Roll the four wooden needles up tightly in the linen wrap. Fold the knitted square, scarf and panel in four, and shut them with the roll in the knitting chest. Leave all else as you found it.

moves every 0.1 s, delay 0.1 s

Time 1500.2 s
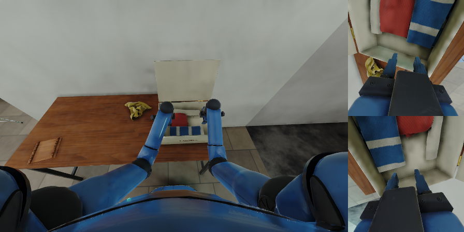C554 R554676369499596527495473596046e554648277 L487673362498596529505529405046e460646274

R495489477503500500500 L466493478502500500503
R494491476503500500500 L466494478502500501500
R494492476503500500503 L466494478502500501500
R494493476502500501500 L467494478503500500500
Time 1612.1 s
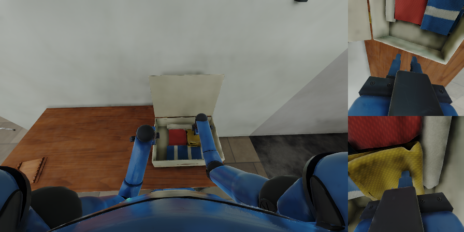C554 R545712359500600505496495600000e552649276 L469665329499593537504537407030e448654243

hold
hold
R500495500 L497499500
R500488500501500500500 L495499499
R499481500502500500500 L492499498501500500500
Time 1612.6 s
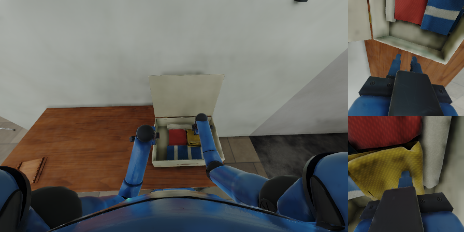C554 R544710359500600506496494600000e552649275 L469665329499593537504537407030e448654243

R499475498502500500510 L490499497
R499470496503500500506 L488498496
R499468494505500500508 L487498496
R499468492506500500500 L486498496
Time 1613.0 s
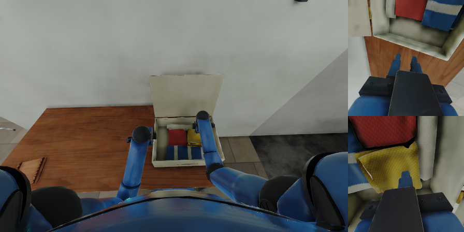C554 R544698358500599511496489599003e552650271 L464665327499592538504538408030e447654240

R499468491506500501500 L486498496501500500500
R498468491506500501507 L486498496
R497468491506500500511 L487499496
R496469490506499500500 L487499497501500501500
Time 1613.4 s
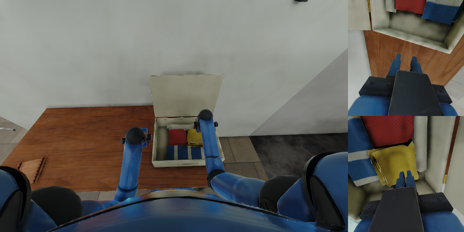C554 R543684354499598520496480598013e552652266 L458664326499592539504539408030e446654237

R494470489506499500505 L486498497
R491470488506499500500 L486498496
R490471488506499500504 L486498496
R490474488506499500500 L488498496501499500500
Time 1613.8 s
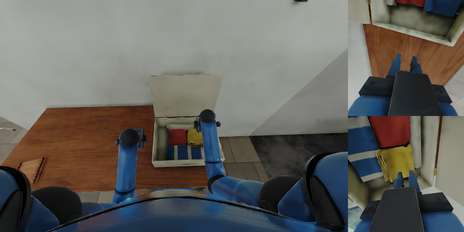C554 R540670349498595530495470595022e551653261 L452663324498592540503540408030e446654235

R490478489505499500500 L490499497
R492482492504499500500 L491499498
R495487495503499500500 L493499499
R497494498 L497500499
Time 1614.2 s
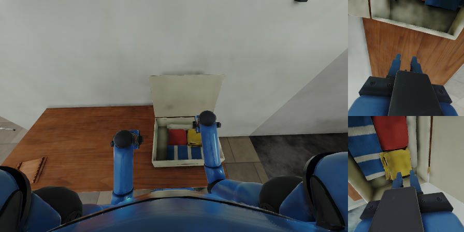C554 R537661345498593537493463593022e551653259 L447663323498591541504541409030e446654233

R499498499500500500503
hold
hold
hold
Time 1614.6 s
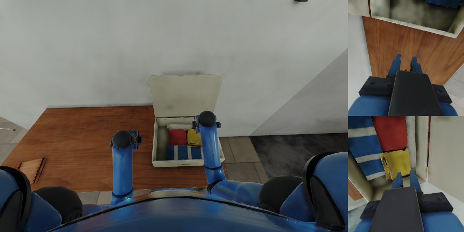C554 R536660344498593537493463592022e551653259 L447663323498591540504541409030e446654233

R500500500500500500503
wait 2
B500503501
B501509502
B502519505
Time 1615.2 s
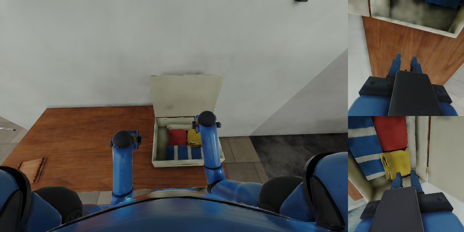C554 R536660344498593537493463592025e550653259 L447663323498591540504541409030e446654233

B503529507
B504538509
B505545512
B505552514
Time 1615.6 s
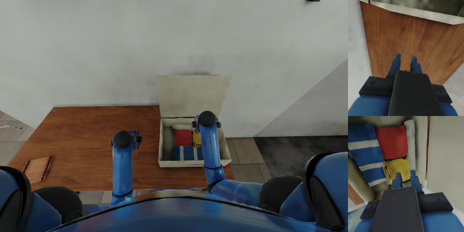C554 R536660344498593537493462592025e547653260 L447663323498591541504541409030e443654233

B506556514
B506558514
B506559515
B506559515
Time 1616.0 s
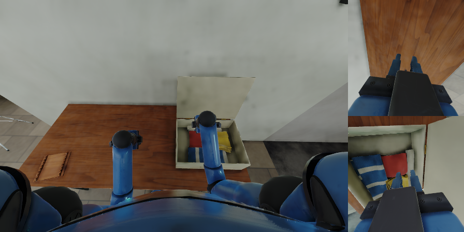C554 R536660344498593537493463592025e547653259 L447663323498591540504541409030e443654233

B506556514
B505552513
R502500500 B504546512
B504538510
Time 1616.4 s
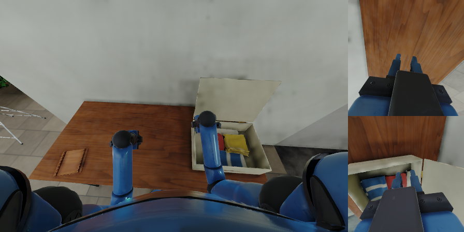C554 R536660344498593537493463592025e550653259 L447663323498591540504540409030e445654232

B503529508
B502520505
B501510503
hold
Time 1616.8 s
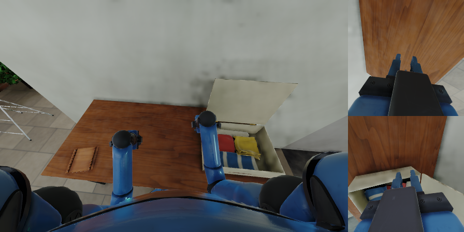C554 R537660344498593537493463592025e552653259 L448663323498591540504541409030e447654233

hold
hold
hold
hold
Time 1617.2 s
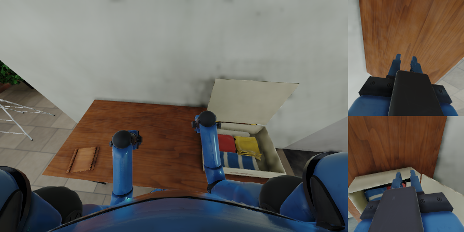C554 R536660344498593537493463592025e550653259 L447663323498591541504541409030e446654233

hold
hold
L501499500
hold
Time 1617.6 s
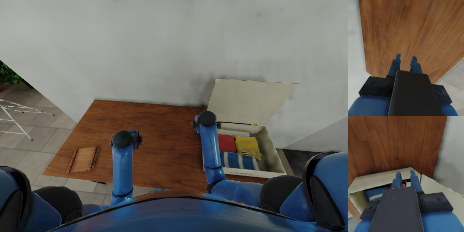C554 R536660344498593537493463592025e551653259 L447663323498591540504541409030e447654233

hold
R500497500 L500497500
R499490500e500491500 L499491500e500491500
R499482500e500482500 L499483500e500482499
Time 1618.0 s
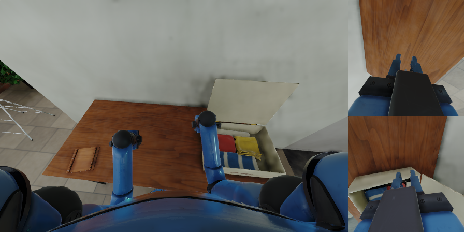C554 R536660344498593537493463593025e551652259 L447662323498591540504541409030e446653233

R500476500e500478501 L500477500e500478501
R501475499e500479502 L501475499e500479503
R501476500e500479502 L501475499e500480502
R500479500e500479501 L500479500e500480500
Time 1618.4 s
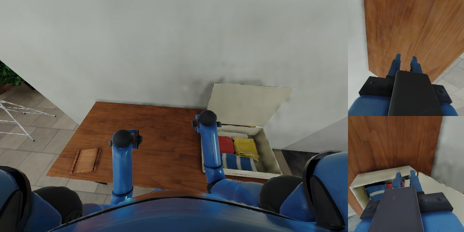C554 R536659344498593537493462592025e551652260 L447661323498591541504541409030e446653234

R499481500e500480499 L499481500e500480499
R499485500e501481496 L499486500e500480496
Re501487496 L500493500e500486495
hold
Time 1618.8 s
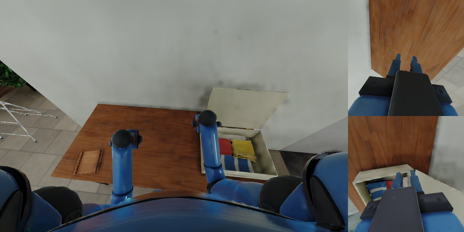C554 R536660344498593537493462592025e551653259 L447663323498591540504540409030e446654233

hold
R501499500
hold
L500499500
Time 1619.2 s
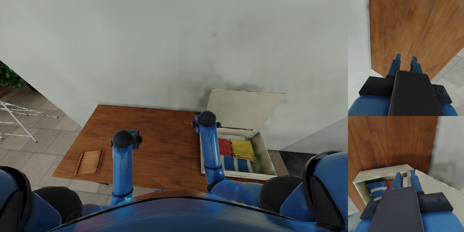C554 R536660344498593537493463592025e551653259 L447663323498591540504541409030e446654233

R501498500501502501500
R503497500501505502500
R505497501502509504500
R507495502503512505500
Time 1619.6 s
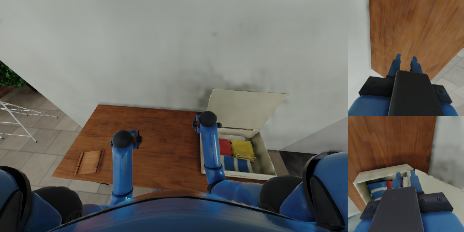C554 R537660344498592539499461592025e551653259 L447663323498591541504541409030e446654233

R508494502504514505500
R509494502504515506500
R510494501504515506500
R510494502504516506500
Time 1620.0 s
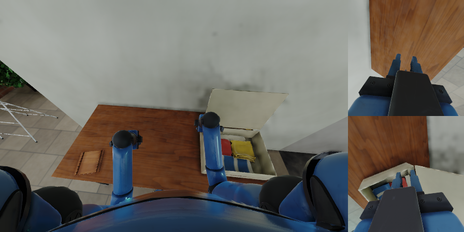C554 R541658345499590544522457588025e552653256 L447663323498591540504541409030e446654233

R509494502504516506500
R509494502504516506500
R510494502504516506500
R510494502504515507500
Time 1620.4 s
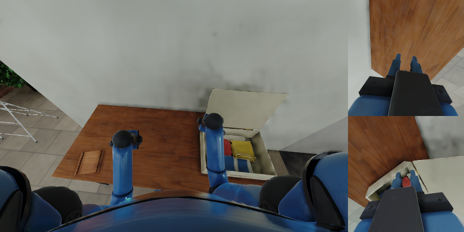C554 R545655346502587549547455576025e553654255 L447663323498591541504541409030e446654233

R510494501504515507500
R510493501504516506500
R510493502505516506500
R510494502505516506500
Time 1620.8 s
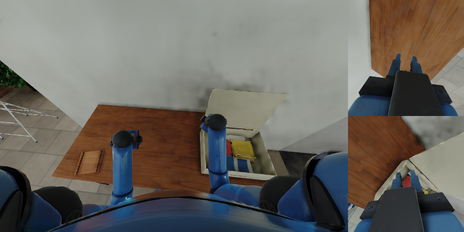C554 R549652347506584554568457560025e553654254 L447663323498591541504541409030e446654233

R510494502504515506500
R510494502504515506500
R510494501504516506500
R510494501504516506500
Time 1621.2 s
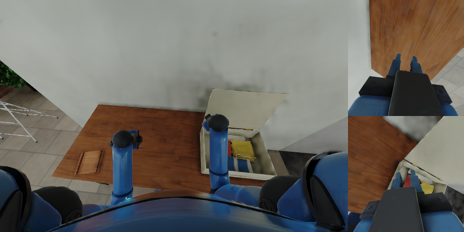C554 R554650348511581557583461539025e553654254 L447663323498591541504541409030e446654233

R511494501504516506500
R511494501504515506500
R510493502504515506500
R510493502504516507500
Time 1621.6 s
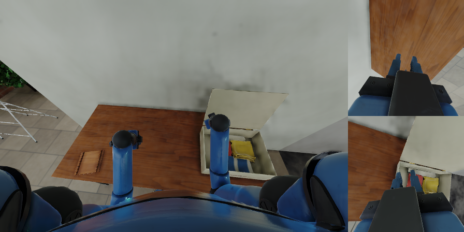C554 R559647348517579559593468516025e553654255 L447663323498591541504541409030e446654233

R511492503505516507500
R511491504506515506500
R510490505507514506500
R510488506507514506500
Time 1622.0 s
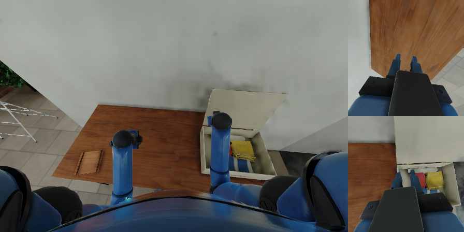C554 R563643350524576560597478491025e553653257 L447663323498591541504541409030e446654233

R511486508507514506500
R511486509508514506500
R511486509509514506500
R511485509509514506500
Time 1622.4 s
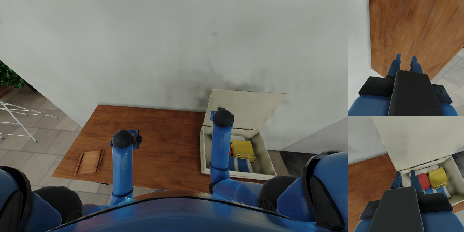C554 R567638353529572563595488471025e553653260 L447663323498591541504541409030e446654233

R511486509508514506500
R511486508508514506500
R511485508508514506500
R511485508508514506500
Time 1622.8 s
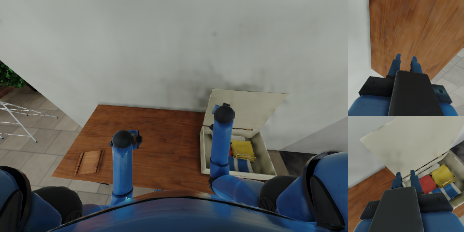C554 R572632357536567565587502450025e553652265 L447663323498591541504541409030e446654233

R511486509509514506500
R511486509509514506500
R511486508508514506500
R511486507508514506500
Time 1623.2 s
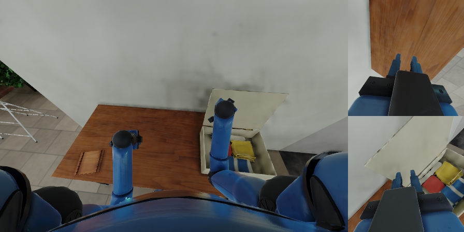C554 R578625361545562564571519432025e553650273 L447663323498591541504541409030e446654233

R511486507508514506500
R511485508509514506500
R512485508509514506500
R511486508508514506500
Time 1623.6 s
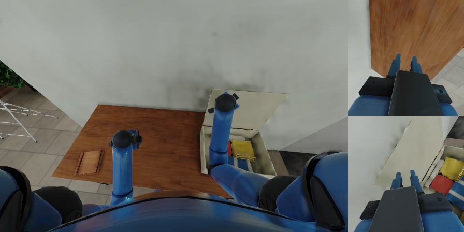C554 R583619365553559562553534422025e553647280 L447663323498591541504541409030e446654233

R511486508508514506500
R511486507509514506500
R511486507509514506500
R511486508508514506500
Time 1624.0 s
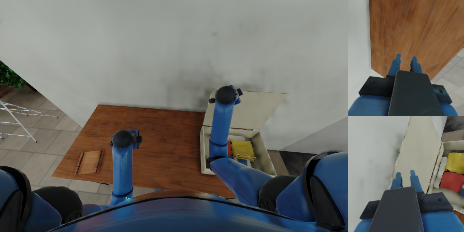C554 R587614368559557557534547419025e553644286 L447663323498591541504541409030e446654233

R513487512505514506500
R515489517502515505500
R516494524496513504500
R517499529489510502500
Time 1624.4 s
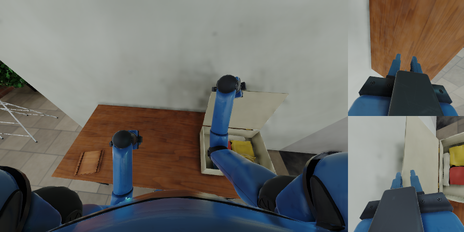C554 R593608373566558548511556418025e554638297 L447663323498591541504541409030e446654233

R516502530485508501500
R514504529484506501500
R514505527484505501500
R514505525483504501500
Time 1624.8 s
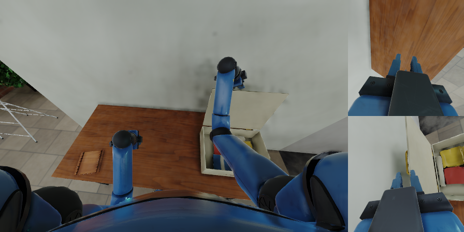C554 R601609388570568523497535406025e558620315 L447663323498591541504541409030e446654233

R514509521483503503500
R515513516484502504500
R515518509484501505500
R515522503484500507500
